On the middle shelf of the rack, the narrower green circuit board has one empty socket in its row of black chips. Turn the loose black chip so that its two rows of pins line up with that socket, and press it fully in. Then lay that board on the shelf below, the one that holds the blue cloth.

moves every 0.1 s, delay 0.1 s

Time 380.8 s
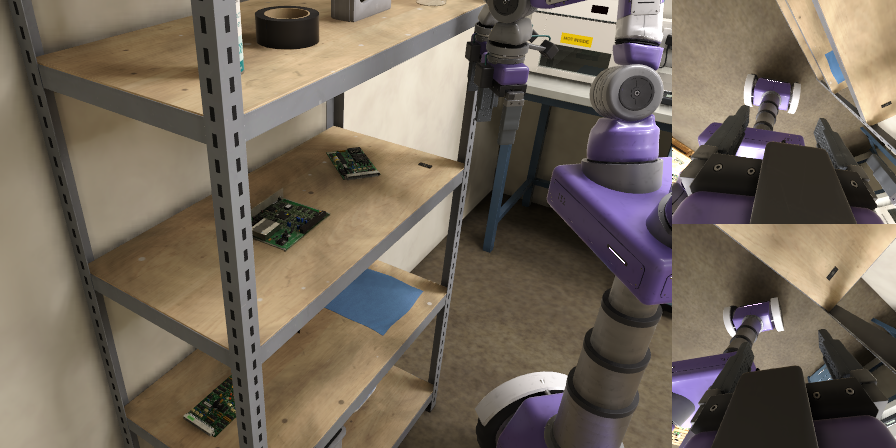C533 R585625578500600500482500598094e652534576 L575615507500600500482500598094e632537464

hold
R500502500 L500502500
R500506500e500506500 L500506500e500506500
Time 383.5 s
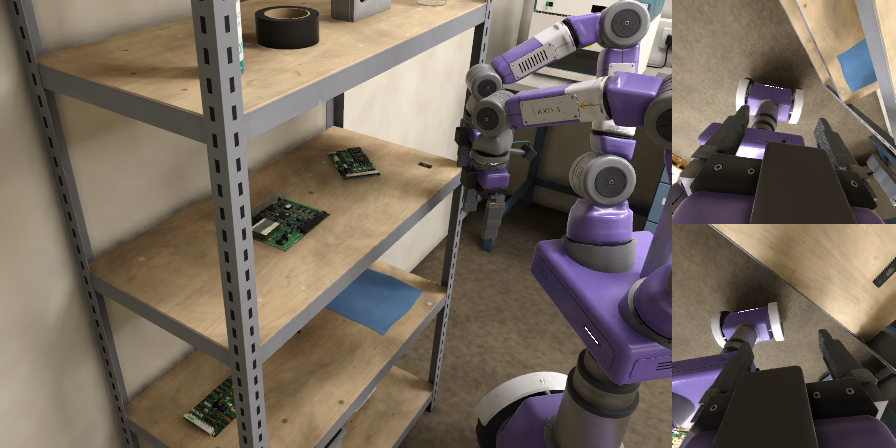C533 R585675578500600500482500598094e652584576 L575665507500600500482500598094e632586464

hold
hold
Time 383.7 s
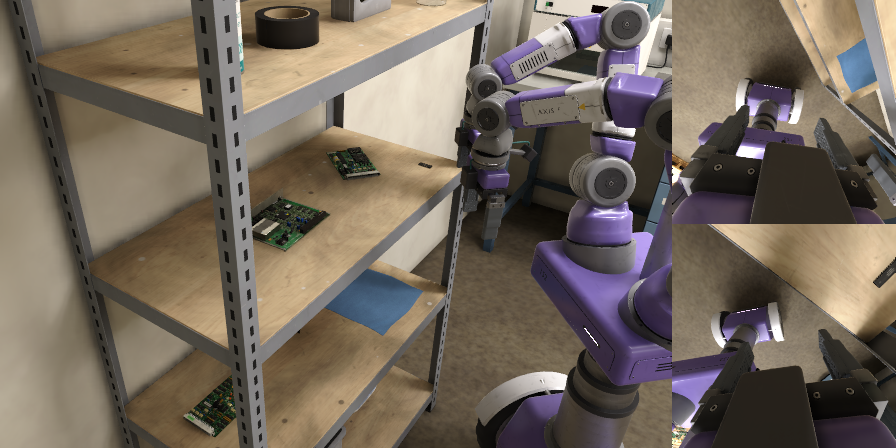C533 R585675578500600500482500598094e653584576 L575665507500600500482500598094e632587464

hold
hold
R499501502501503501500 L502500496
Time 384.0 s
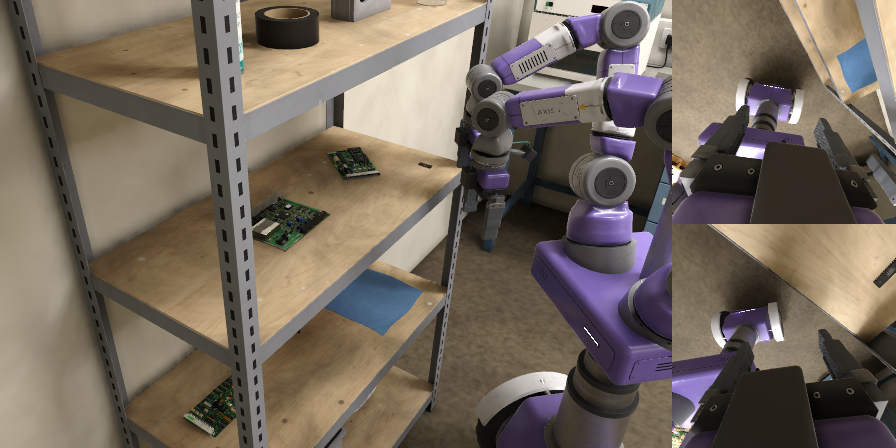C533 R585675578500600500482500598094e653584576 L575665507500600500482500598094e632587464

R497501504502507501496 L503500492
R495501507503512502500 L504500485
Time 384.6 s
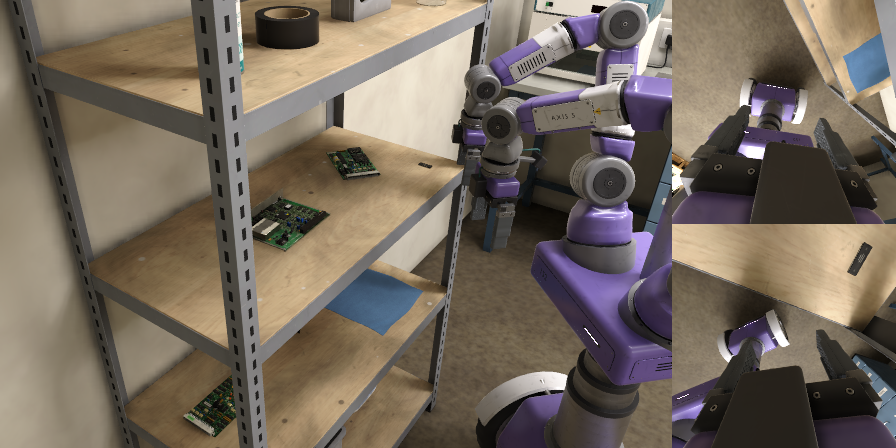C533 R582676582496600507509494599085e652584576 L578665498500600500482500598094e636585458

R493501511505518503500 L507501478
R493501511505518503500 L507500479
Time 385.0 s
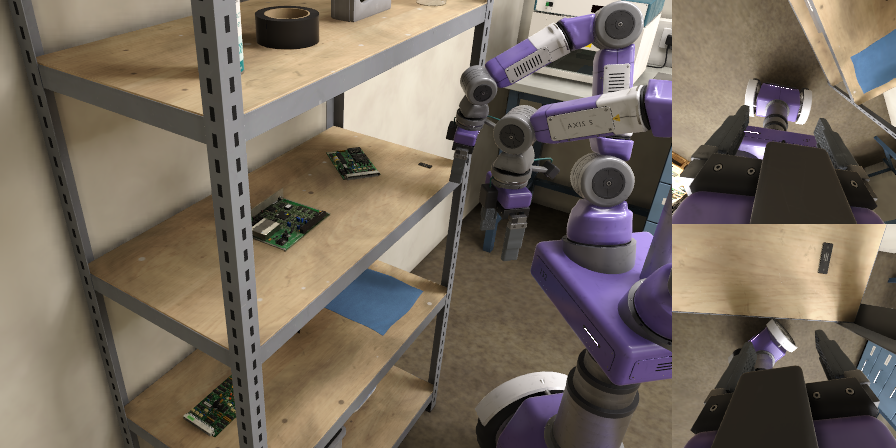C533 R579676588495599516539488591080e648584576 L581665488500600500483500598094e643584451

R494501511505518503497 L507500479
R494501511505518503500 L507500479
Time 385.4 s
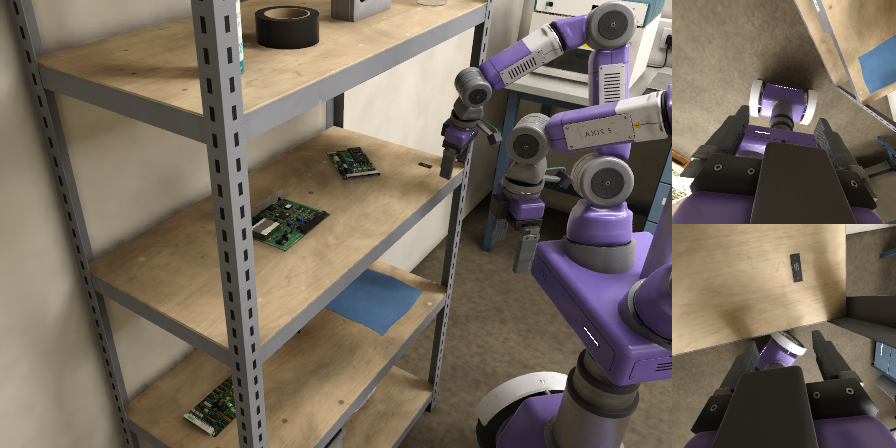C533 R577677592496597522560484579077e646584576 L584665480500600500482500598094e646583448

R494501511505518503495 L507500479
R495501511505518503500 L507500478
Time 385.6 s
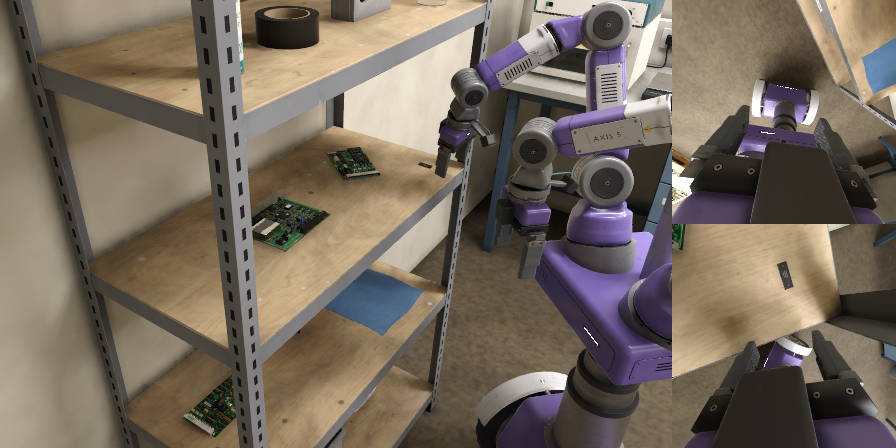C533 R575677594497597526570483569072e644585576 L585665475500600500483500598094e649583445

R495501511504519502497 L507500478
R495501511504518503500 L507500479
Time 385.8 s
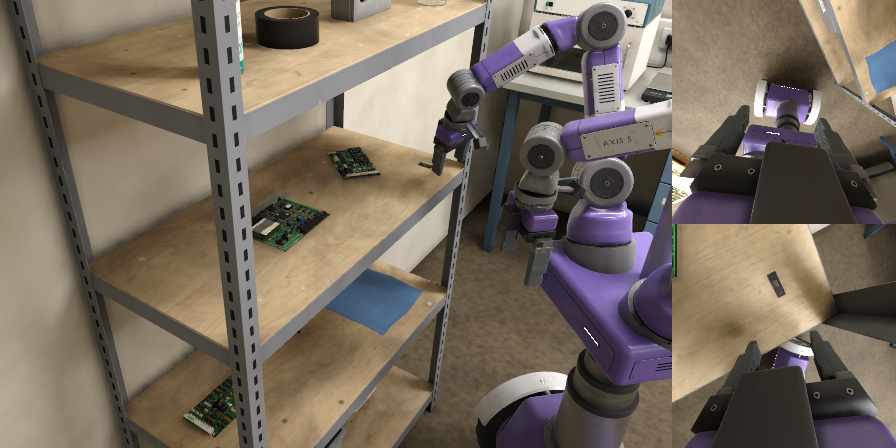C533 R574677597499596530579483559069e641585576 L586665470500600500482500598094e651583443

R494501511505518503500 L507500479
R495501510505518503500 L507500479
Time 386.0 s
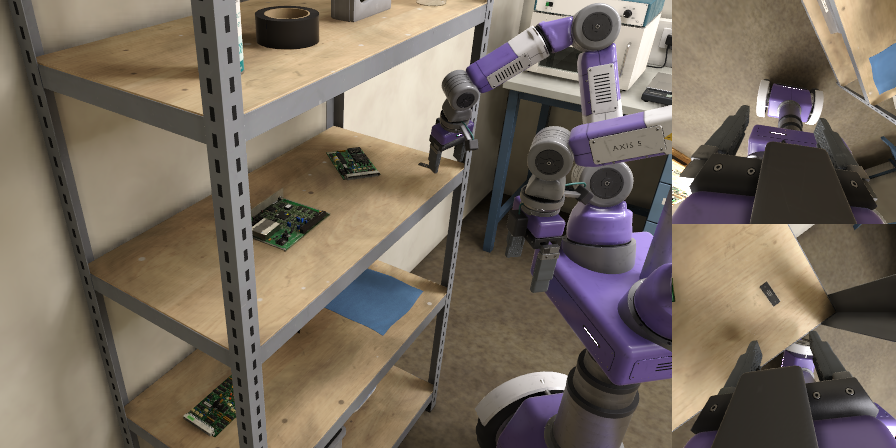C533 R573677599501595533587483547069e639586577 L588665466500600500482500598094e654583441

R495501510504518503495 L507500479
R495501511504518503500 L507500479
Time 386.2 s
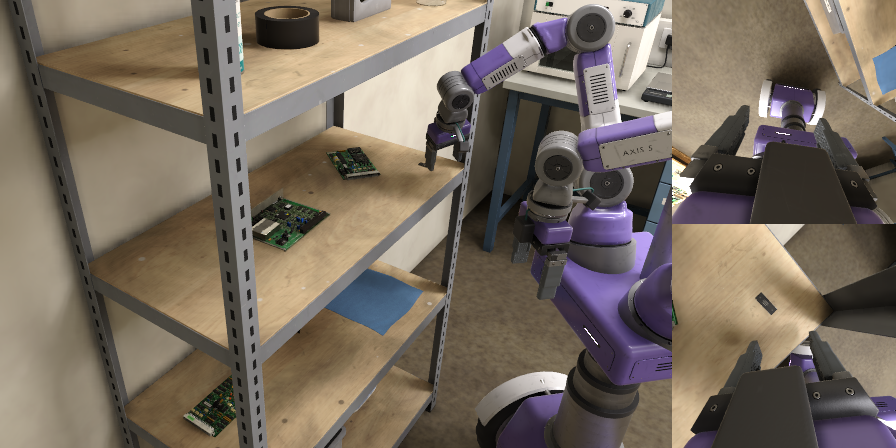C533 R572678602505593536594483531064e634587578 L590665460500600500483500598094e658583439

R495501511505518503500 L507500478
R495501510505518503500 L507500478
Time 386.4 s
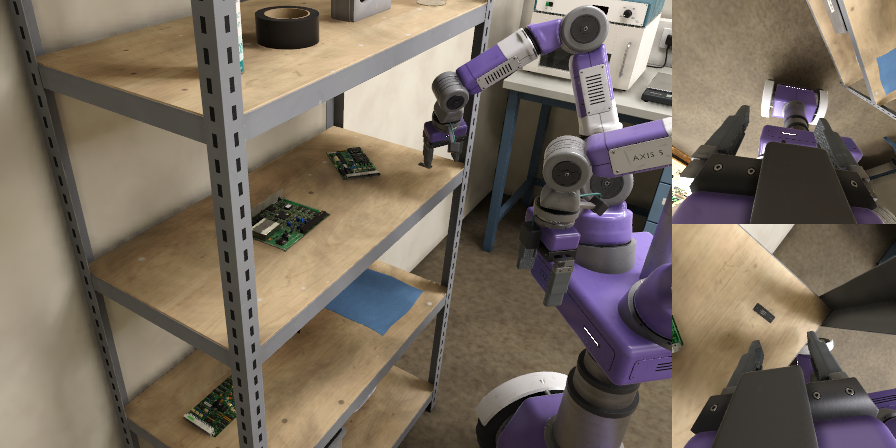C533 R571678604508592538597485517064e631587578 L591665455500600500482500598094e660584437

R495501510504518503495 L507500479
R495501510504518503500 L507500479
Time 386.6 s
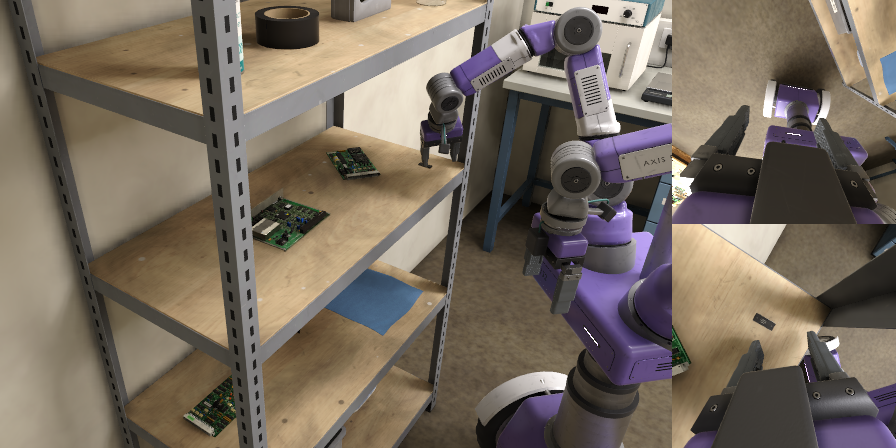C533 R570678606510591540599486507059e630588578 L592665452500600500482500598094e662584437

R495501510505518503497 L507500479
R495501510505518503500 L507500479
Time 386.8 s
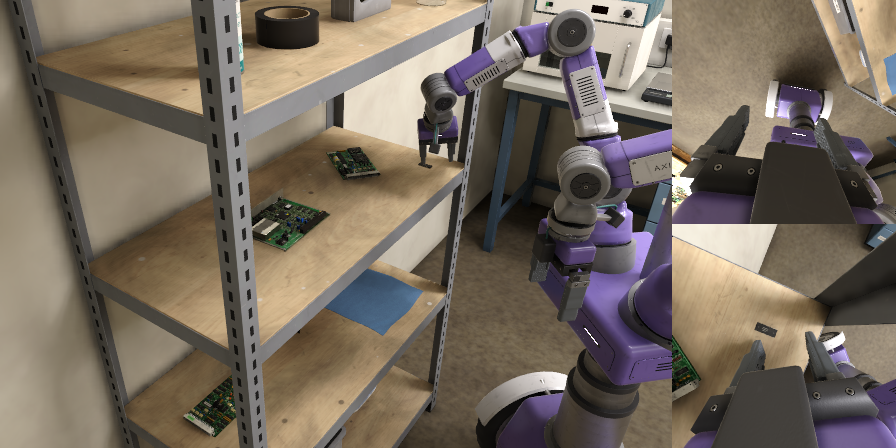C533 R569678608514590541599488493056e627589578 L594665447500600500482500598094e664584435

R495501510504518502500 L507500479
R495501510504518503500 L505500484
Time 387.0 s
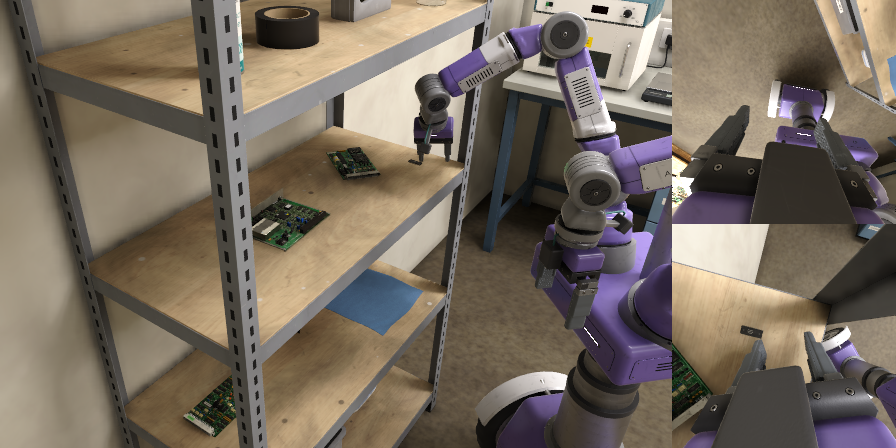C533 R568678610518589542597491479056e624590579 L595665443500600500482500598094e666585435

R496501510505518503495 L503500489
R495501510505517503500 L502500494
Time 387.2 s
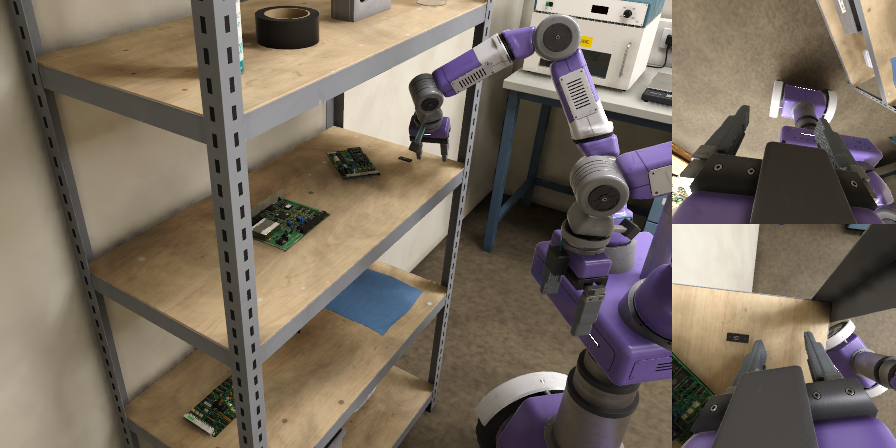C533 R567678613522588542592494462051e619592579 L596665439500600500483500598094e668585434

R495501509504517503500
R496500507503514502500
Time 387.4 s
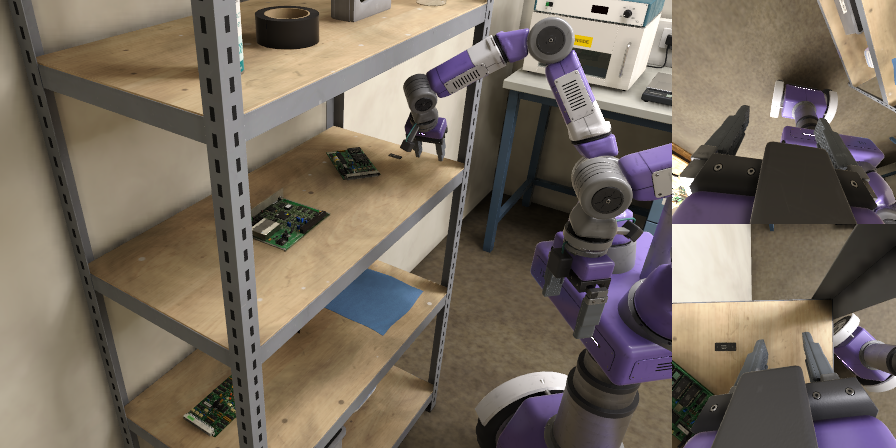C533 R566679614525587542588497454051e618593579 L597665439500600500482500598094e668585434

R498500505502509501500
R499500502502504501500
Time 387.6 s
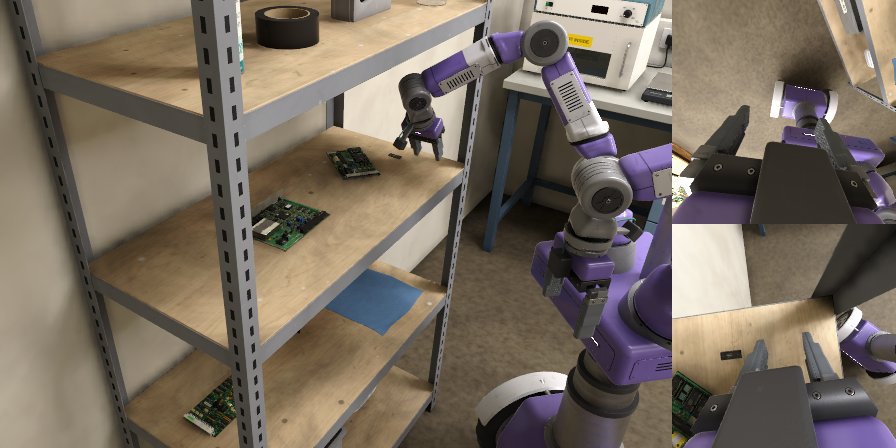C533 R565679616528587541584499445051e615595580 L596665439500600500482500598094e668585434

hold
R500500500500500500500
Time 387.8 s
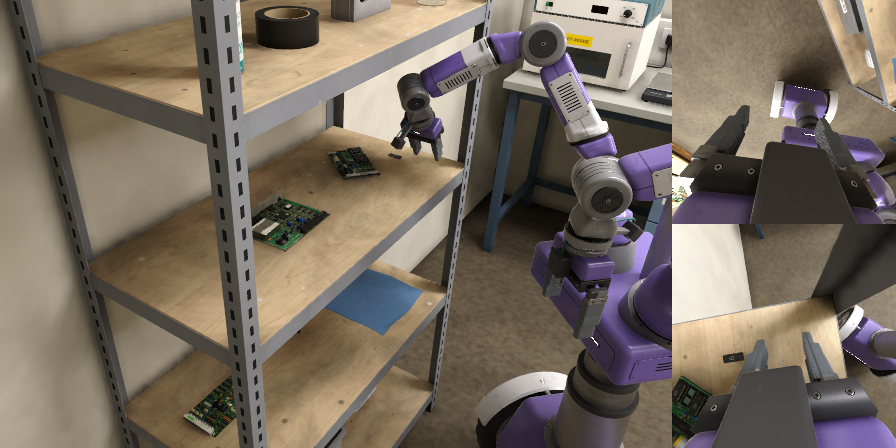C533 R565679616528586541582500443051e614595580 L597665439500600500482500598094e668585434

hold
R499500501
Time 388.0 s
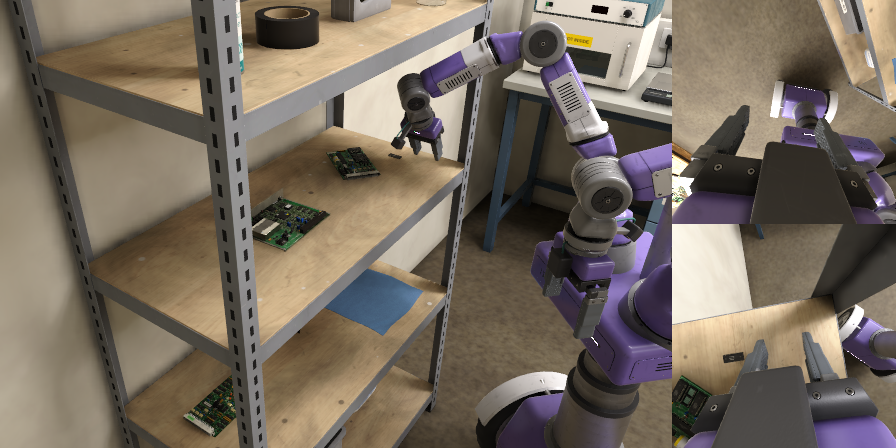C533 R565679616528587541582500443051e614595580 L596665439500600500482500598094e668585434

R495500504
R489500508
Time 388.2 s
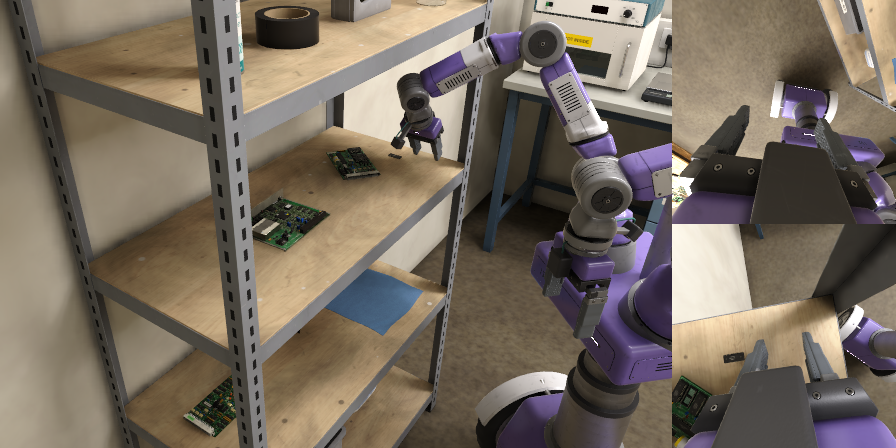C533 R564679617528587541582500443051e614595580 L597665439500600500482500598094e668585434

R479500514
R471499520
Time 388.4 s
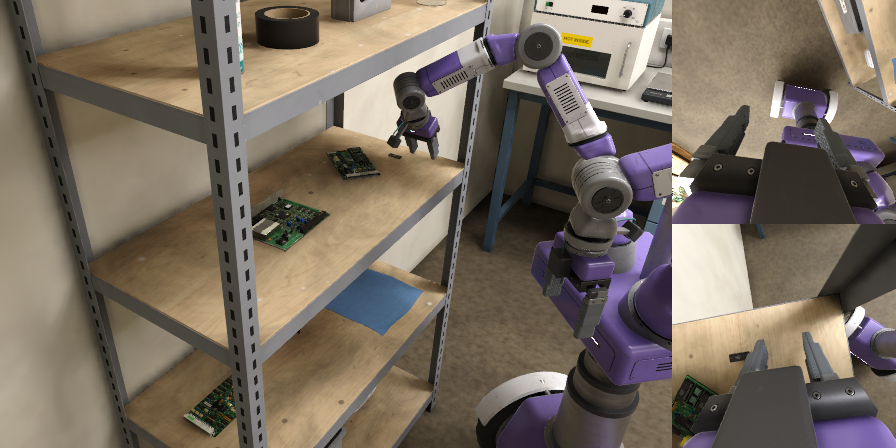C533 R562679618529587541582500443051e612596580 L597665439500600500482500598094e668585434

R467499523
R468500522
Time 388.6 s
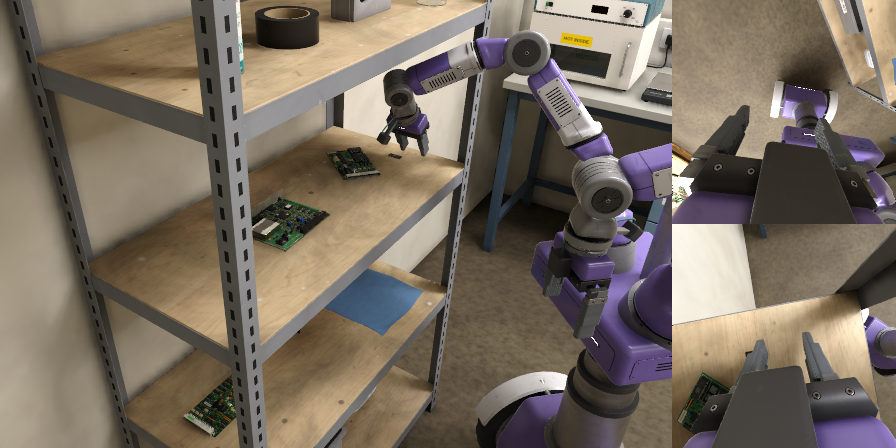C533 R553678624529587541582500443051e604603581 L596665439500600500482500598094e668585434

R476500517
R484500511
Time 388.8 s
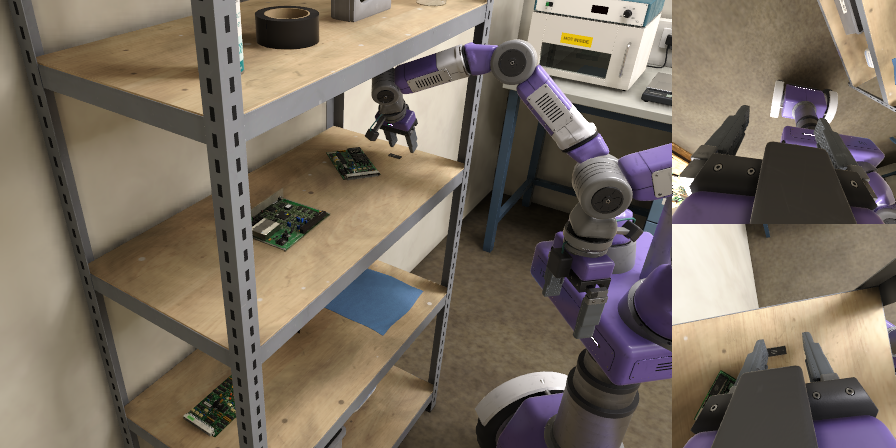C533 R548678628529587541582500443051e601605582 L596665439500600500482500598094e668585434

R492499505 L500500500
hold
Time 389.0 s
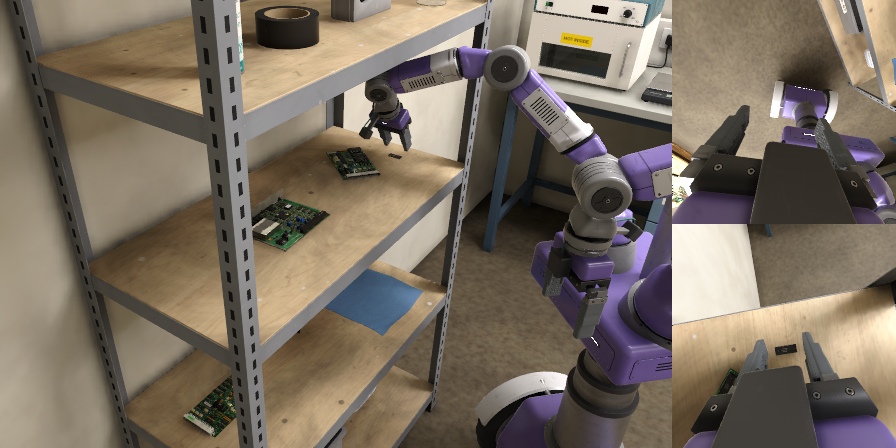C533 R546678630529587541582500443051e598609582 L596665439500600500482500598094e668585434

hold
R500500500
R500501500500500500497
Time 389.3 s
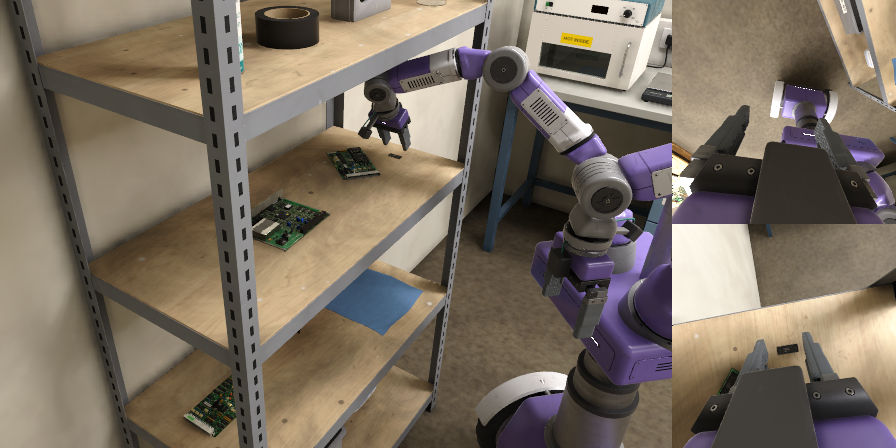C533 R545678630529587541582500443051e597609582 L596665439500600500482500598094e668585434

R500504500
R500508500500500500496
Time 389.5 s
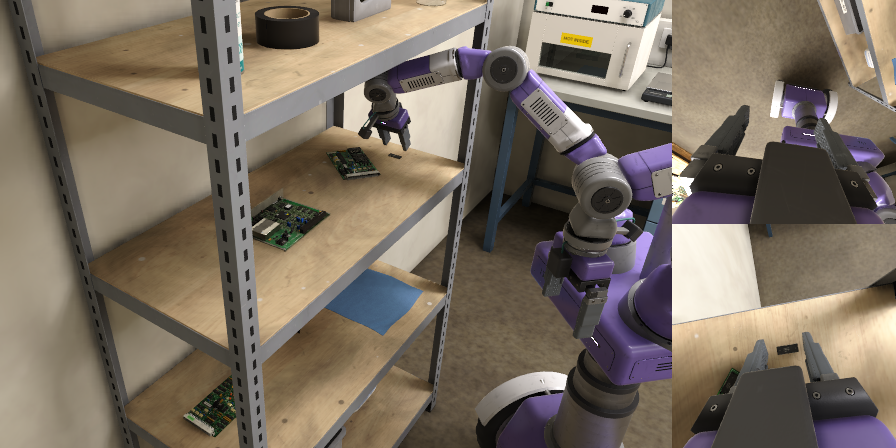C533 R545679630529587541582500443050e597610582 L596665439500600500482500598094e668585434

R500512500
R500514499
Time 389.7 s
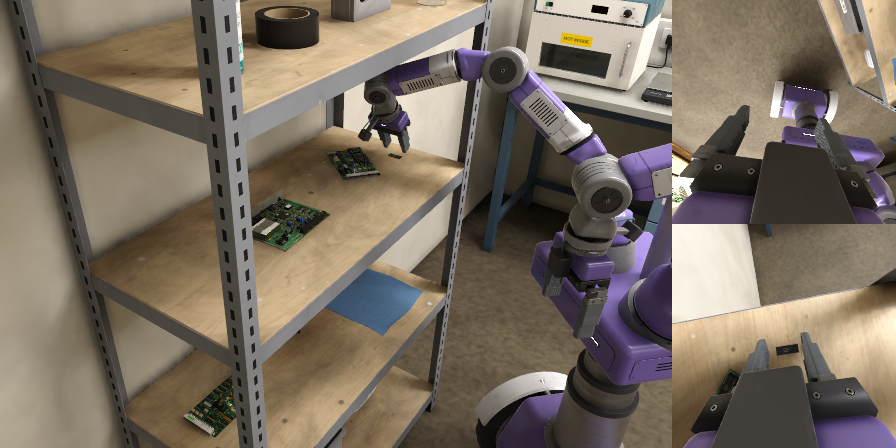C533 R545680630529587541582500443047e597610582 L596665439500600500482500598094e668585434

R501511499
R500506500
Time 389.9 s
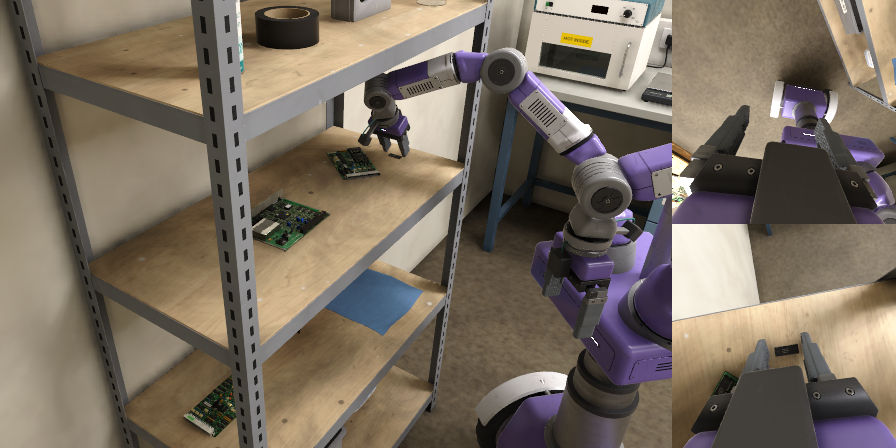C533 R545684629529587541582500443047e597611582 L596665439500600500482500598094e668585434

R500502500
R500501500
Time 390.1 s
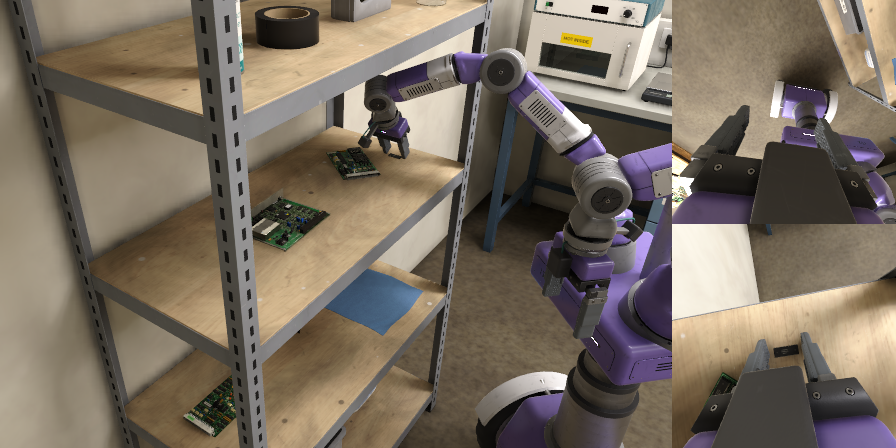C533 R545684630529587541582500443047e596611583 L596665439500600500482500598094e668585434

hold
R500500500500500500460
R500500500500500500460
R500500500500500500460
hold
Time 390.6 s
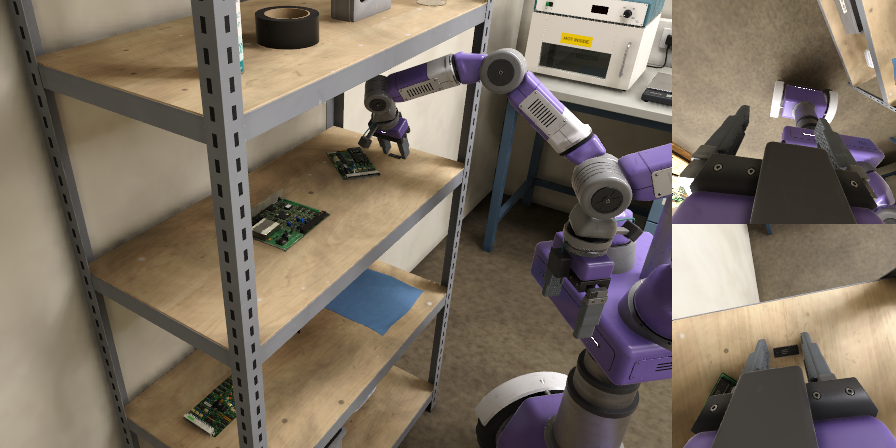C533 R546685630529587541582500443047e596611583 L596665439500600500482500598094e668585434

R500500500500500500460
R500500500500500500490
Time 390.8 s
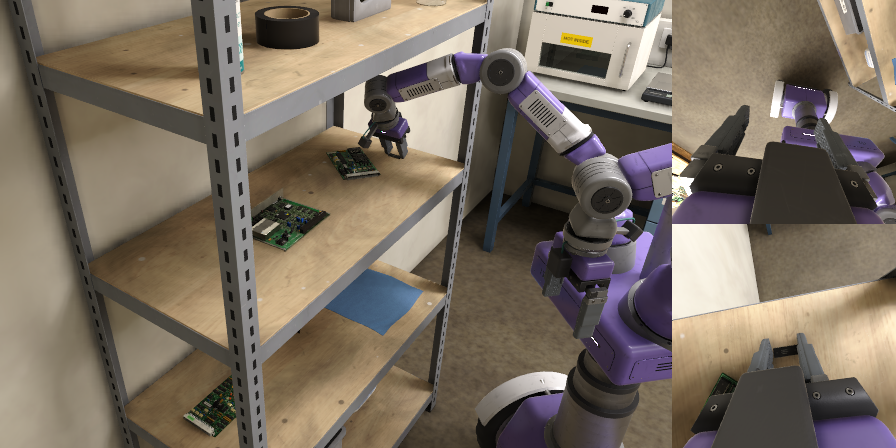C533 R546685630529587541582500443035e596611583 L596665439500600500482500598094e668585434

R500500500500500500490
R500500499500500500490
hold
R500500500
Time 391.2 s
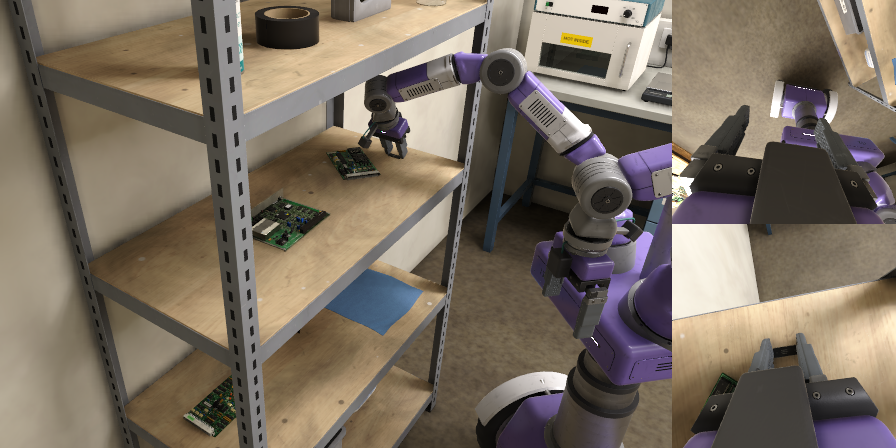C533 R546685629529587541582500443035e596611583 L596665439500600500482500598094e668585434

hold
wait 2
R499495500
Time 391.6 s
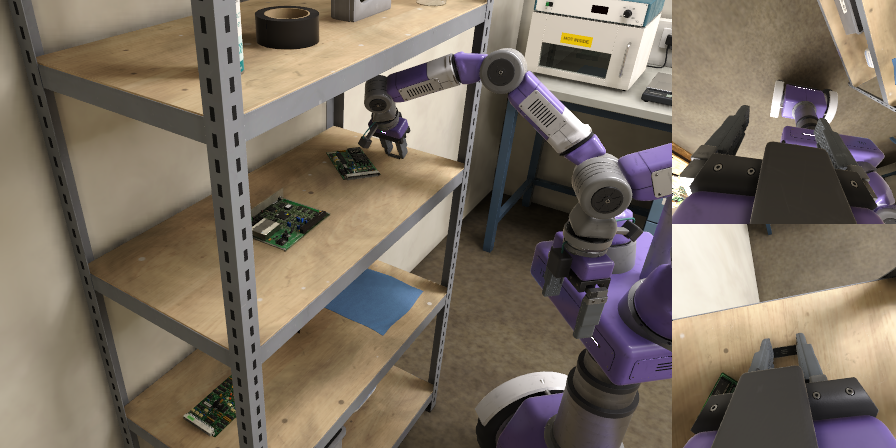C533 R546685630528587541582500443035e596611583 L596665439500600500482500598094e668585434

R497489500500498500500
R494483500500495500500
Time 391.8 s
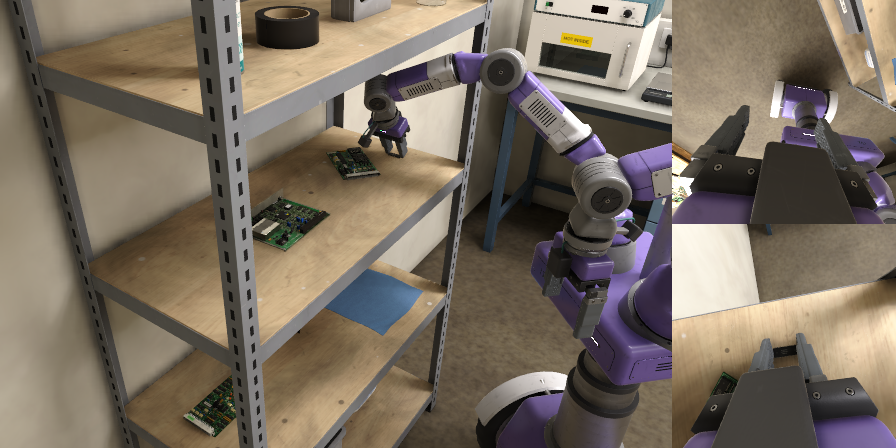C533 R545683630529587541582500443035e596611583 L596665439500600500482500598094e668585434

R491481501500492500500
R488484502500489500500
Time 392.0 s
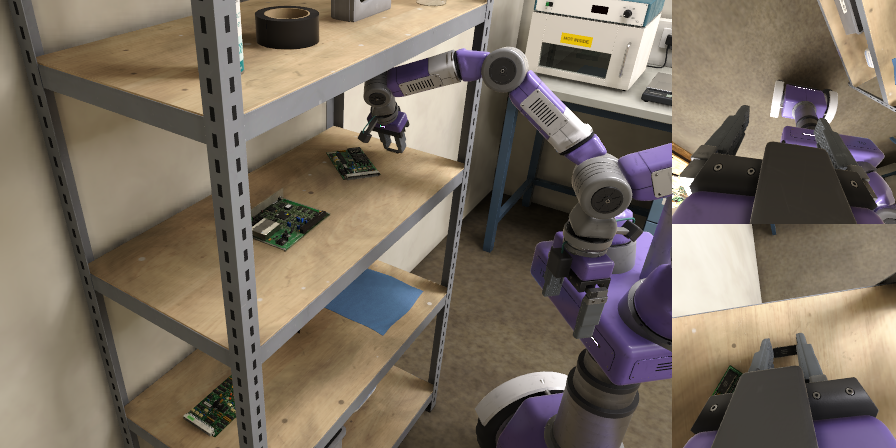C533 R544679630526587542585500447035e597610582 L596665439500600500482500598094e668585434

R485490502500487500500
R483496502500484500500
